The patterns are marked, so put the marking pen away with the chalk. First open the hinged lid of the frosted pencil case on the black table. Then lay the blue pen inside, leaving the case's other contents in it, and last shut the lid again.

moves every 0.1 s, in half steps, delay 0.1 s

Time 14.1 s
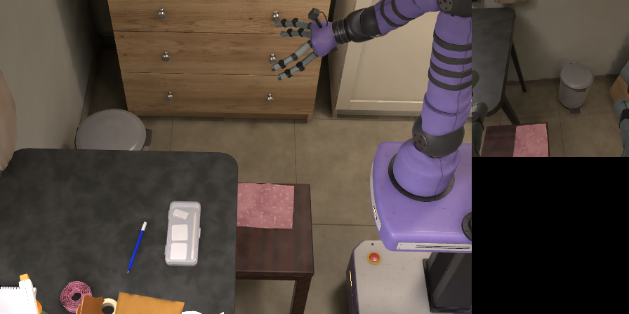C554 R531814559412547509509498600126t518426647i518574647m482574647r482426647e611721506

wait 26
R497500498500498500500
R489504489500492497500
R472510474500484493500
R456518459501474488500
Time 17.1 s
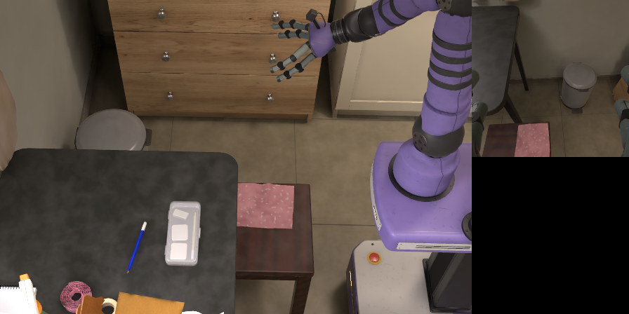C554 R529815558413549505504498600126t518426647i518574647m482574647r482426647e610721507

R444524442501464486500
R435528427503456482500
R429534415507448480500
R426540403510444477500
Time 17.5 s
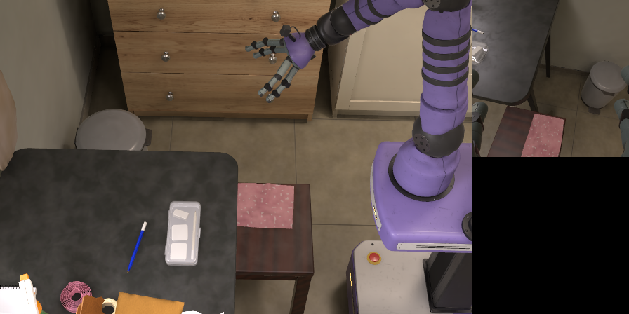C554 R516821543422559481474497597126t518426647i518574647m482574647r482426647e604723511

R427544395515442477500e429520511
R429544389521440479500
R428544384525440481500
R428544384527442485500
